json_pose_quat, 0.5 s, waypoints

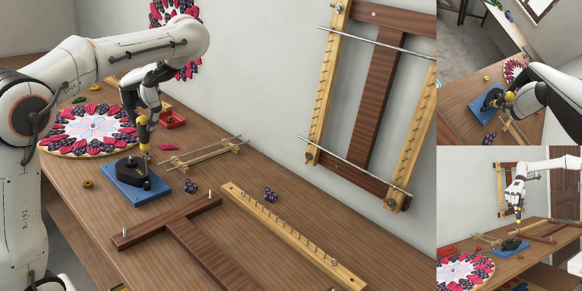R 469 263 1038, 7 5 -100, -32 95 2, 12, tips 22 42 176, 22 89 178, 9 64 89, -14 61 79, -31 59 73. Base. Camera 7 -564 1524, 57 65 -50, 77 -64 5
{"arm": {"position": [0.469, 0.263, 1.038], "rotation": [0.041, -0.162, 0.986, 0.019], "gripper": 0.012, "thumb": [0.022, 0.042, 0.176], "index": [0.022, 0.089, 0.178], "middle": [0.009, 0.064, 0.089], "ring": [-0.014, 0.061, 0.079], "little": [-0.031, 0.059, 0.073]}, "base": [0.000, 0.000, 0.000]}

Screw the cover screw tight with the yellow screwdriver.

{"arm": {"position": [0.469, 0.264, 1.035], "rotation": [0.029, -0.270, 0.962, 0.026], "gripper": 0.000, "thumb": [0.026, 0.080, 0.162], "index": [0.028, 0.053, 0.164], "middle": [0.009, 0.063, 0.090], "ring": [-0.015, 0.061, 0.079], "little": [-0.030, 0.059, 0.073]}}
